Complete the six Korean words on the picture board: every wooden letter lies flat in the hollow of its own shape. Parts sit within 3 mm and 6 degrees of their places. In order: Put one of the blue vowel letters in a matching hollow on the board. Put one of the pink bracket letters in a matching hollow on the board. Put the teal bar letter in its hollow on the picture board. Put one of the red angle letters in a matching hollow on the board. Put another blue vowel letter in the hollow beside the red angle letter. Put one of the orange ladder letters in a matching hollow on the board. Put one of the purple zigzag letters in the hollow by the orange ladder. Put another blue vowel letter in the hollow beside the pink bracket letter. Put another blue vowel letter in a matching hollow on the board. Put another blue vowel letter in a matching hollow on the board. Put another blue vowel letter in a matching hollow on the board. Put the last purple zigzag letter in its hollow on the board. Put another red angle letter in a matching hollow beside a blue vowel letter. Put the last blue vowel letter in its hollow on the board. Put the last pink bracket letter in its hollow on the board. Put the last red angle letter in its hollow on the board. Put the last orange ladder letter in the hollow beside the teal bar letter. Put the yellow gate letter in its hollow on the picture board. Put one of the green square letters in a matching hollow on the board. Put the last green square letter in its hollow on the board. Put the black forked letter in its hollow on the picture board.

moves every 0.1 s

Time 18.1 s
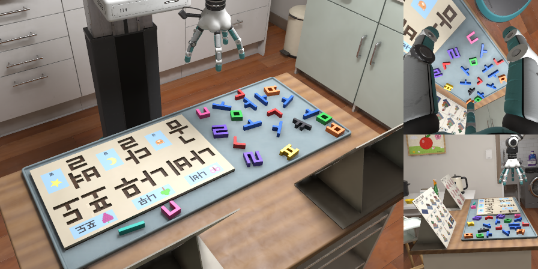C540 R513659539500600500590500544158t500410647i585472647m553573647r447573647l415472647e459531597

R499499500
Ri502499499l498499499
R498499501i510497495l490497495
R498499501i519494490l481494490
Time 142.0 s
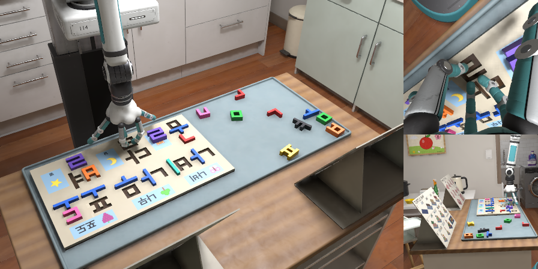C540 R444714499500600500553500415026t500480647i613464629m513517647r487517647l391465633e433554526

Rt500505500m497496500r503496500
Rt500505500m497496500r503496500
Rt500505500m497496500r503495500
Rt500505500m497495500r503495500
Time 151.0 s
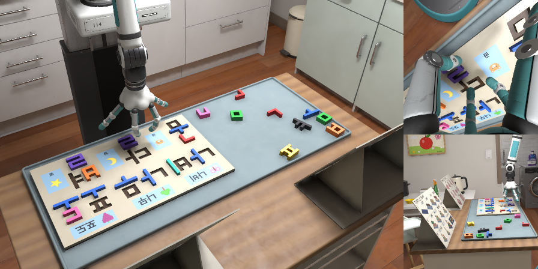C540 R456706507500600500553500415061t500462646i613463629m523531646r477531646l387463629e441547539

B495546500
B495551500
B495555500
B494559500
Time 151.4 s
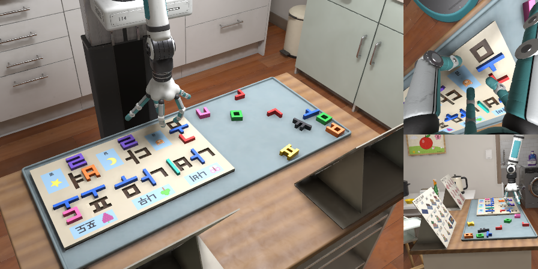C540 R473706517500600500553500415061t500462646i613463629m523531646r477531646l387463629e459547550

B493561500
B493561500
B494561500
B494560500
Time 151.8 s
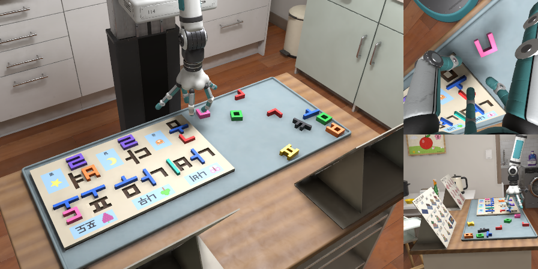C540 R499705534500600500553500415061t500462646i613463629m523531646r477531646l387463629e482547565

B494558500
B494554500
B495550500
B495545500
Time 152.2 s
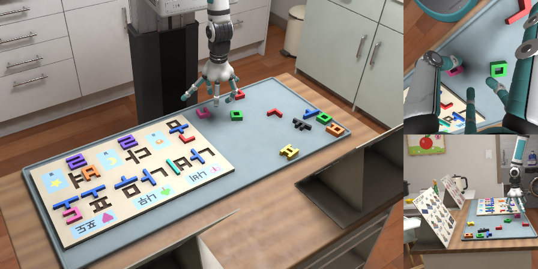C540 R519706546500600500553500415061t500462646i613463629m523531646r477531646l387463629e503547578

B496539500
B496532500
B497525500
B498518500
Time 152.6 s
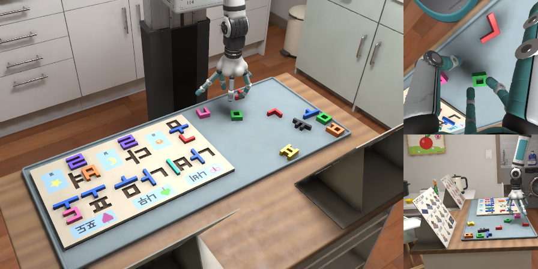C540 R530706553500600500553500415061t500462646i613463629m523531646r477531646l387463629e515547586

B499510500
hold
hold
hold
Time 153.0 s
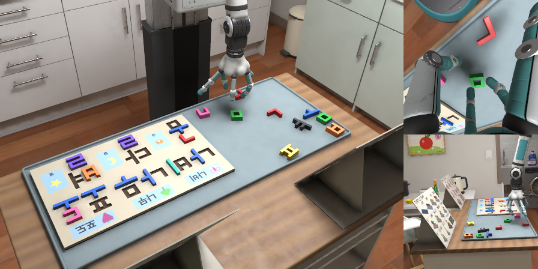C540 R531706554500600500553500415061t500462646i613463629m523531646r477531646l387463629e517547587

hold
hold
R501501504500501500500t500503500m498498500r502498500
R503504508500502500500t500506500m496496500r504495500
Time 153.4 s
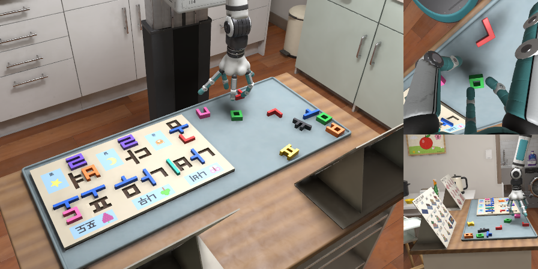C540 R532706555500600500553500415060t500462646i613463629m523531646r477531646l387463629e518547587

R508507517500503500500t500509500m495493500r505493500
R512509525500505500500t500510500m494491500r506492500
R514510527500505500500t500511500m493491500r507491500
R512510524500504500500t500502499i499500500m499499499r501499499
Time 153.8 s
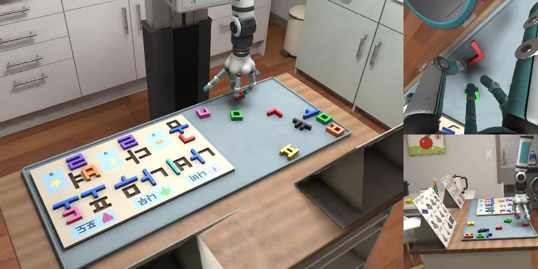C540 R537710564500600500547500412038t500474647i613463629m516522647r484522647l387463629e524549588

R507508515t500504498i497501503m498497498r503497498l503501502
R502505507500501499500t500502500i500500499m499498500r501498500l501500500
Ri502499498l499500499
R499500501t500502501m499498501r501498501
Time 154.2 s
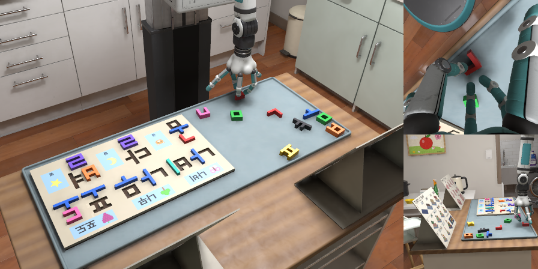C540 R539713568500600500545500411031t500478646i610464632m514519646r486519646l388464629e527551588

Rt500501500m500501500r500500501
Rt500504499i500500499m498497499r502497499l503501503
R499500500t500502500i502500498m498498500r502498500l501500500
R500505499t500504501m498497501r503496500l500500499
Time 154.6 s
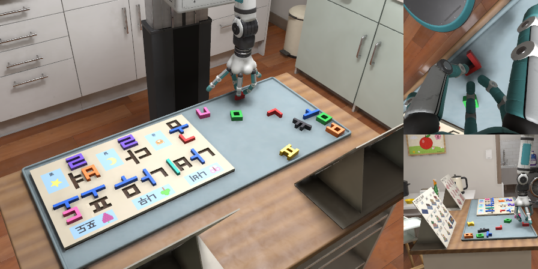C540 R540713568500600500546500411026t500481646i609464632m513518646r487517646l389464631e527551588

R501510498t500503501m498497501
R501512499t500504500i503499497m497496500r503496500l498499499
R500511500t500505500m497495500r503496500
R499507501t500505500m497495500r503496500
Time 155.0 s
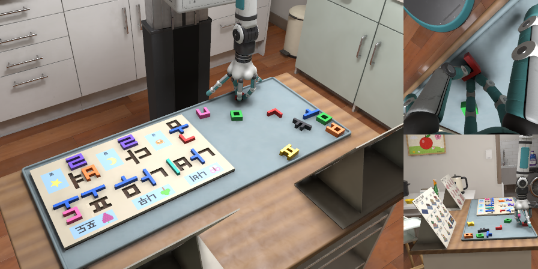C540 R540718568500600500545500411015t500486647i610465632m510513647r491513647l386463628e529555585

Rt500505500m497495500r503496500
R499500500t500505500m496495500r503495500
Rt500502499m498498499r501498499
Rt500503498i501499499m499498498r501498498l502501502
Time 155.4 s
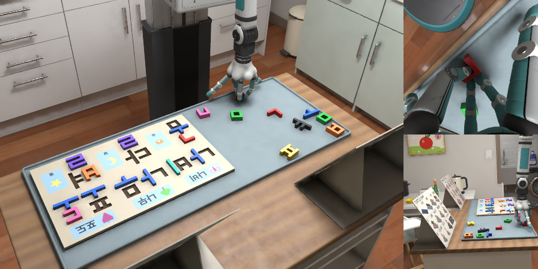C540 R540719567500600500546500411010t500488648i610465632m508511648r492511648l387463629e530556585

Rl503501503
R499496500i499500500
R499491500l502501502
R498486500500499500500
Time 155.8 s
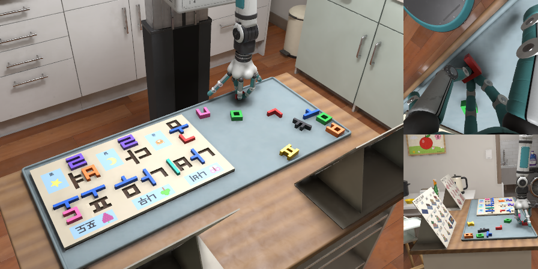C540 R540717567500600500546500411010t500488647i608465633m508511647r492511647l390464632e529555585

R497482497500498500500i497501502r500498499
R495480489500494500500
R491481478500489500500
R486485464500481500500
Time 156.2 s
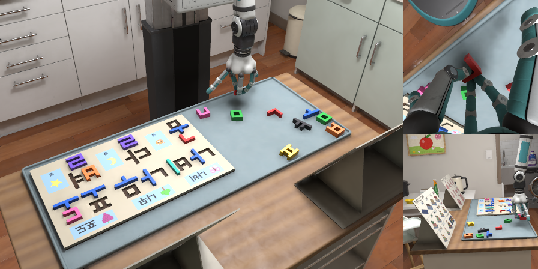C540 R537708560500600500557500418010t500488647i606465634m508511647r492511647l391465633e524549588

R482490453500474500500
R480495445500469500500
R478498441499465500500
R477499440499463500500
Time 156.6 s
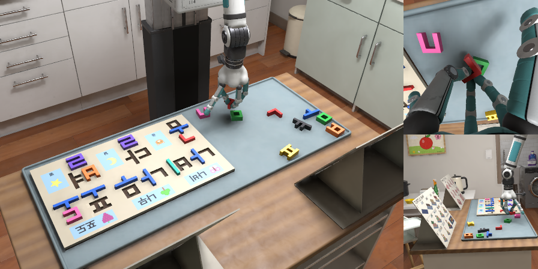C540 R528707536501600500589499454010t500488647i606465634m508511647r492511647l391465633e515552581

R477499440499462501500
R478500440499462501500t500503498i500500501m501497499
R478501440499461500500
R479503442499461500500
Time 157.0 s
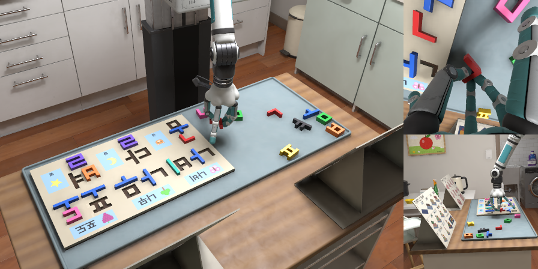C540 R518707509501600500599499511010t500488647i607465635m508511647r492511647l391465633e508562572

R480505446499463500500i500501500m500498499
R484508456499469500500i502500498r499498499
R488509467499477500500
R493509481499486500500i499500500
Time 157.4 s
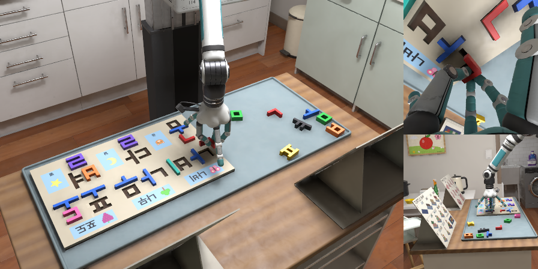C540 R512711491501600500586499551010t500488647i608465634m508511647r492511646l391465633e503575563

R497509492499493500500
R499507498
R499504500
hold
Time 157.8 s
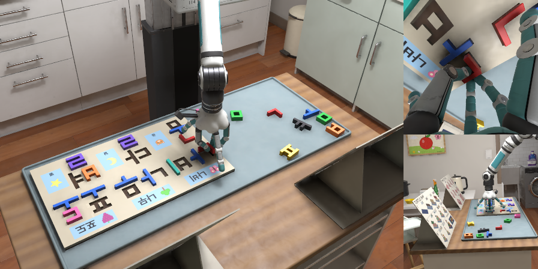C540 R511714490501600500584500554011t500488647i605466635m508511647r492511646l391465633e503579562

hold
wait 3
R501499502
hold
hold
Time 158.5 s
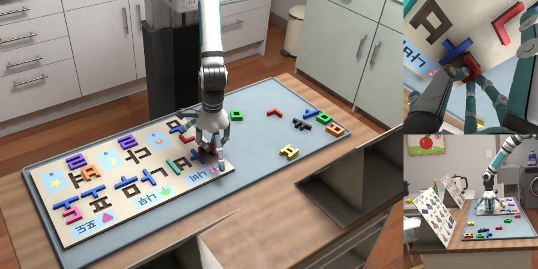C540 R511714490501600499584500554011t500488647i605466635m508511647r492511646l391465633e503579562

hold
R500499500500501501500
R499500500500502502500
hold
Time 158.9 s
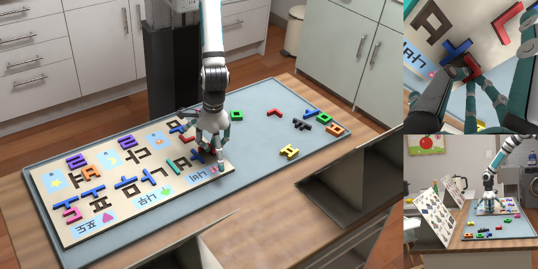C540 R511714490499600500585501552011t500488647i605466635m508511647r492511646l391465633e503579562

R500501501
R500503501
R500505501
R499504501
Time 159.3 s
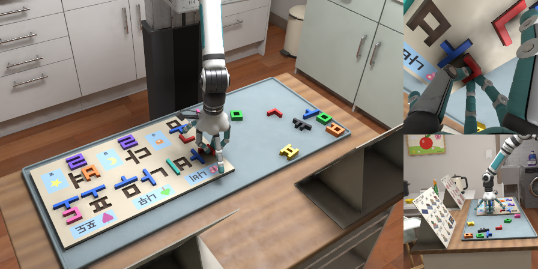C540 R511716490499600500585501552011t500488647i605466635m508511647r492511646l391465633e504580561

R499502501
hold
hold
R500500500t500502499r500499500
R500501500t500501500m500499500
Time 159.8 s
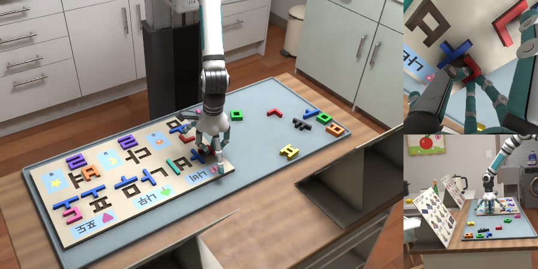C540 R511717490499600500585501552011t500488647i605466635m508511647r492511646l391465633e504581561

Rt500499500m500501500r499500500
Rr499501500
Rt500498500m501501500
R500500501m501502500r499501500
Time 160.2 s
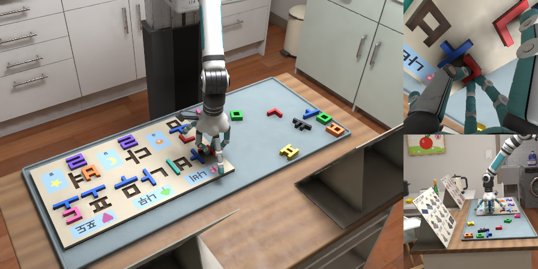C540 R511717490499600500585501552012t500487647i605466635m508511646r492512646l391465633e504581561

R500497501t500496500m503504500r497503500
R500492502t500491500i502499498m505507500r495507500l499500499
R500486502500501500500t500492500i505498496m504505500r496506500l498499498
R503482503500503500500t500495500r498503500l497499497
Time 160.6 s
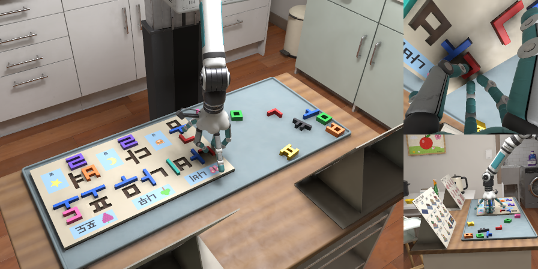C540 R511715490499600500585501552023t500481647i606465634m512516646r488516646l391465633e504578562

R511482508500507500500t500499500i504499497m500501500
R522484514500512500500i503499498l496499496
R536489522500519500500
R547494529500525500500i501500499
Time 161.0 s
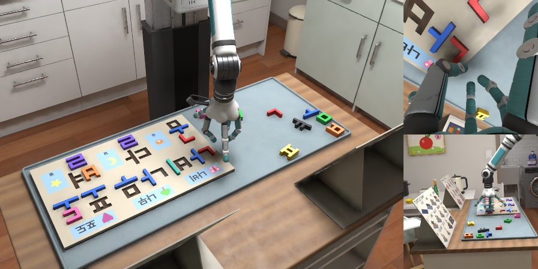C540 R519708494499600499592501539028t500478647i612463630m512518646r487518646l390465632e509571566

R554497532499529499500l498499498
R557499534499531499500i501500499
R558500535500531499500i502499498
R558499535501531499500l496499496
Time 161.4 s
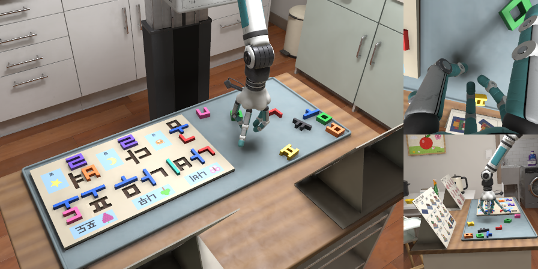C540 R546707510499600499600501490028t500478647i610464632m512518646r487518646l390465632e522567572

R558499535500531499500i503499497
R557500535500531499500
R557502535500530499500l496498496
R557504534501530499500l498499497
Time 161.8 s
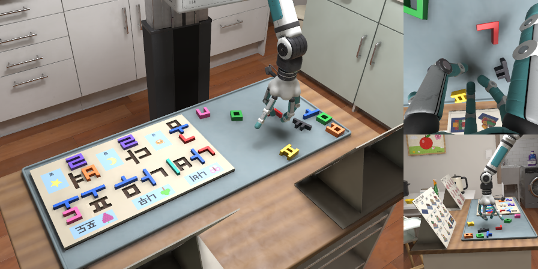C540 R573708524499600499584500447028t500478647i611464631m512518646r487518646l389464631e536567580

R554506533501529499500l497499497
R549507529500527499500
R538507523500522499500
R526506516500515499500
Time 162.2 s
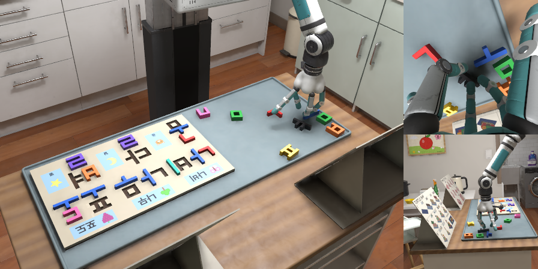C540 R595711537499600500557500418028t500478647i611464631m512518646r487518646l389464631e548571586

R513504509500508499500
R504502504
R500500501
hold
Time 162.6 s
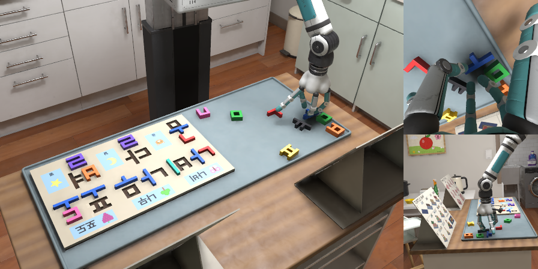C540 R599713539500600500551500414028t500478647i611464631m512518646r487518646l389464631e551573587

R499499500500500500500
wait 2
R498499500
hold
R498499500
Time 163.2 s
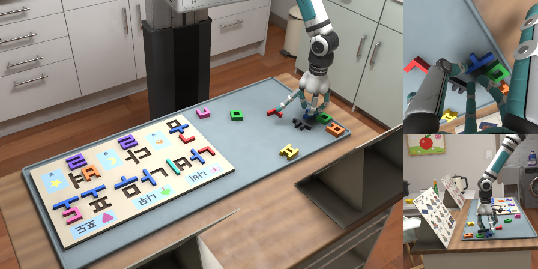C540 R599713539499600500551500414028t500478647i611464631m512518646r487518646l389464631e551573587

R497499500
hold
hold
hold
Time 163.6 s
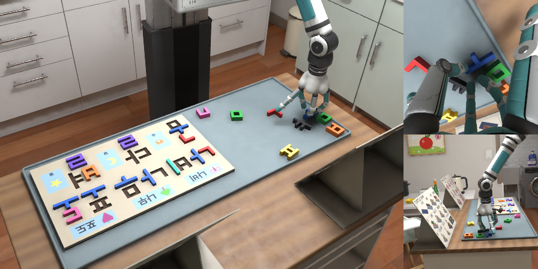C540 R598713539499600500551500414028t500478647i611464631m512518646r487518646l389464631e550573587

R499504500t500503500i502499498m499498500r501498500l499499499
R499510500t500505500m498496500r502497500
R499513500t500505500r502497500
R499511500500501499500t500505500i501500499m497496500r502497500l499500499
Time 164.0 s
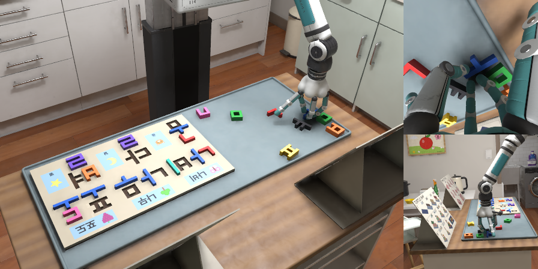C540 R598717539499600500551500414021t500483647i612463629m511515646r489516646l388463630e551576586

R499506500t500505500m497496500r503496500
R499502500500500500500t500505500m497496500
Rt500505500m497496500r503496500
R499499501m497496500r503496500
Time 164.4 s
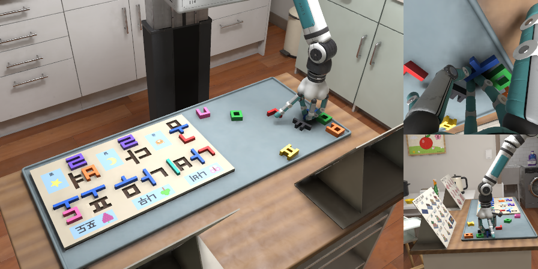C540 R598719539500600500551500414011t500488648i611464631m508511647r492512647l389464631e552578585

Rt500502499m499498499r500499500
R499498501t500503498i500500499m499498498r500498499l500500499
R499495501i499500501l501500501
R499491500i499500501
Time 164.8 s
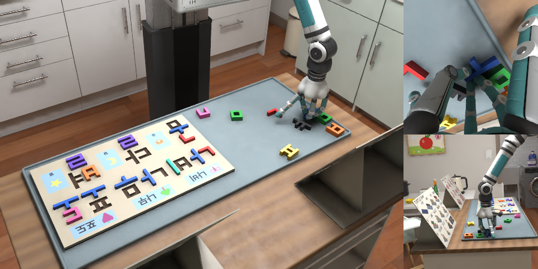C540 R598717539500600500551500414010t500488647i609465633m507511647r492512647l391465633e552577586

R497485500
R495479499500499500500m500497499r501499499l500501500
R489476496500497500500
R480478492500494500500
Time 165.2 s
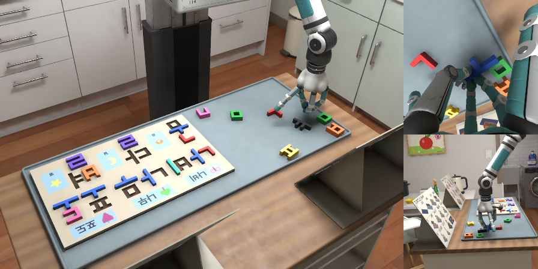C540 R595709537500600500554500416011t500488647i609464632m508511647r492512647l391465633e549571587

R467483487500490500500i499500501r500498499l502500501
R455488482501486500500l503500502
R446494477501483500500
R440498474500482500500
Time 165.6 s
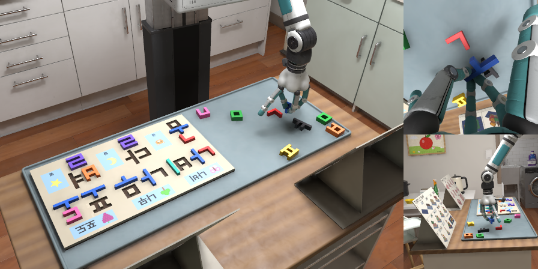C540 R578705530500600500568500427011t500488647i609464633m508511647r492512647l394465635e538564583

R437499474499481500500
R437499474500481500500
R437499474500481501500
R436499474500481501500
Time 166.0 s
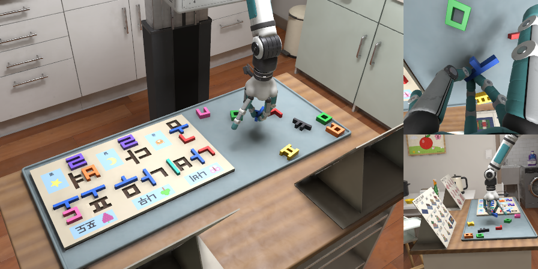C540 R547705518500600500588500453011t500488647i609464633m508511647r492512647l394465635e524562577

R437499474499482500500
R437499474499482500500
R437499474500481501500
R437499474500480501500
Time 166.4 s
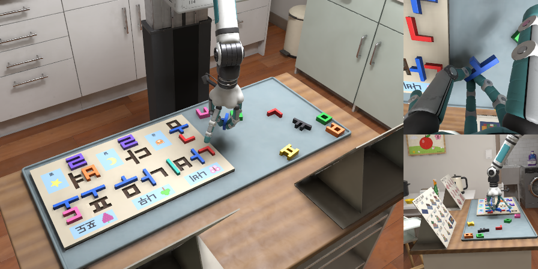C540 R519705506500600500598500479011t500488647i609464633m508511647r492512647l394465635e509563571

R437499473500480500500
R437499473499480500500
R437500474499480501500
R438499474499479501500
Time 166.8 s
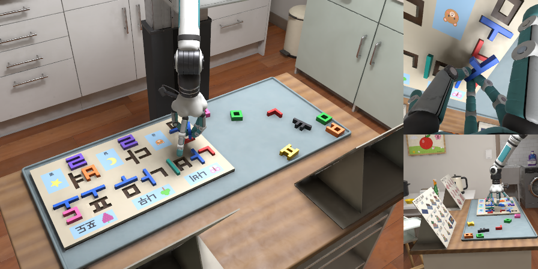C540 R494705496501600500600499506011t500488647i609464633m508511647r492512647l394465635e494568566

R438499474500479500500
R439501475500479500500
R442504477499479501500
R448507479499481501500
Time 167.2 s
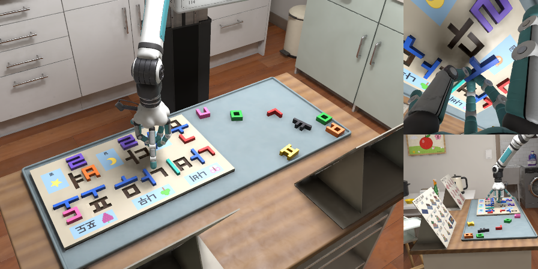C540 R468706485501600500593499537011t500488647i609464633m508511647r492512647l394465635e480578563

R459510483500485501500
R471512488500489500500
R484512494499493500500
R493510498
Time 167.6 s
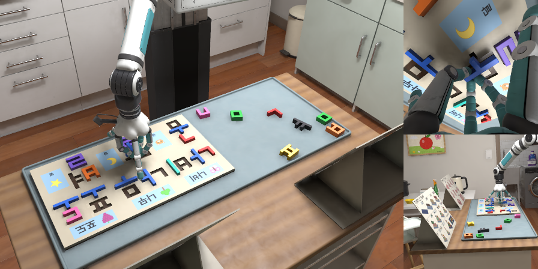C540 R453712479501600500584499554011t500488647i609464633m508511647r492512647l394465635e473590560

R498507500
R500505501r499498499
hold
hold
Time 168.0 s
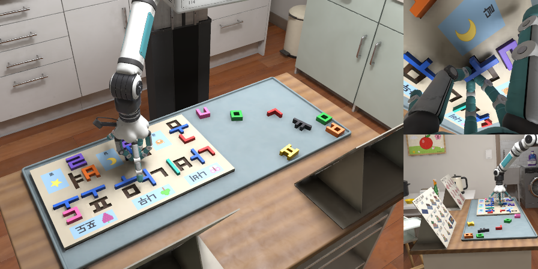C540 R453714479501600500584499554011t500488647i609464633m508511647r492512646l394465635e473592560

hold
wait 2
R502498502
R503498502
hold
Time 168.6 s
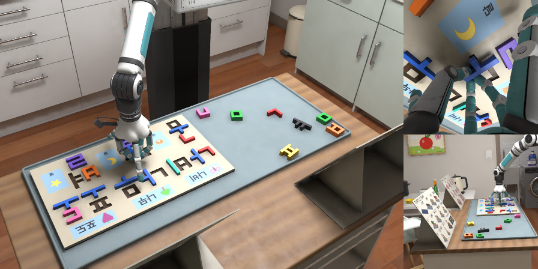C540 R454714479501600500585500553011t500488647i609464633m508511647r491512646l394465635e473591560

hold
hold
R500499501500501502500
R499499500500503504500
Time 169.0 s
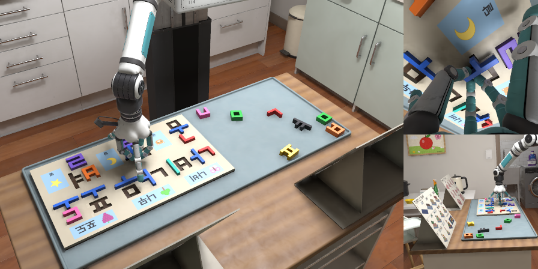C540 R453714479499600500585501552011t500488647i609464633m508511647r491512646l394465635e473591560

R500500500
R501501501
R501502502
R500503502
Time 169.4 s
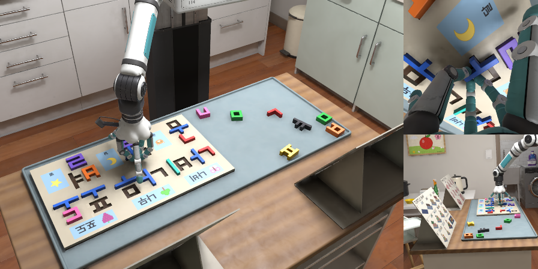C540 R453715479497600500586502551011t500488647i609464633m508511647r491512646l394465635e474592560

R500504501
R500503501
hold
hold
R501500501m500498499r499499500
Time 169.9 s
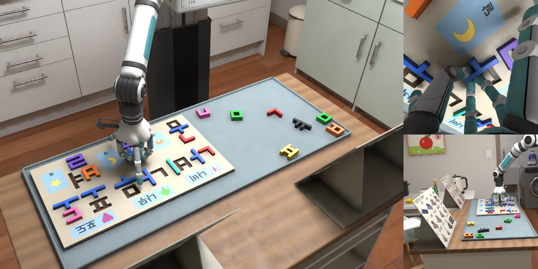C540 R453717479497600500586502551011t500488647i609464633m508511647r491512646l394465635e474593559

Rt500501500m500499500r500499500
Rt500499500m500501500r500501500
hold
Rt500499500m501501500r499501500
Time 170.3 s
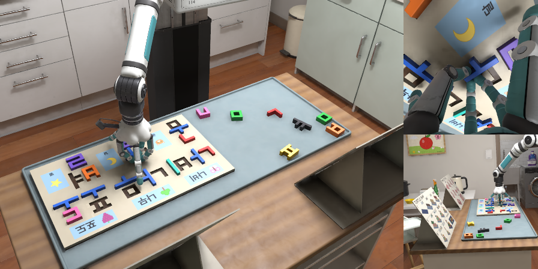C540 R453717479497600500586502551012t500488647i609464633m508511647r492513646l394465635e474593559

Rt500498500m501502500
R500496502t500496500m503503500r497503500
R500492502t500490500i501500499m505507500r494507500l498499498
R501486502499501500500i503499498m504505500r495506500l496499496
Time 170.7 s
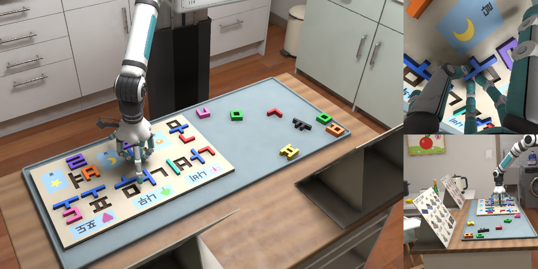C540 R453715479497600500586502551020t500483647i608464633m510514646r489515646l394465635e474592560

R503483504500503500500i504499497r498503500l495498496
R509482511500509500500t500499499l495499496
R517485520499517500500r501499500
R527489531499526500500t500501500i501500499
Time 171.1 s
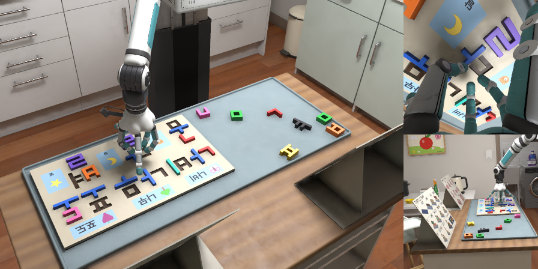C540 R456709482497600500591503542028t500478646i611464631m513518647r487518646l388464630e476582562

R534494540499533499500i502500498
R539497546499538499500
R541499548500540499500i503499497
R542500549500540499500
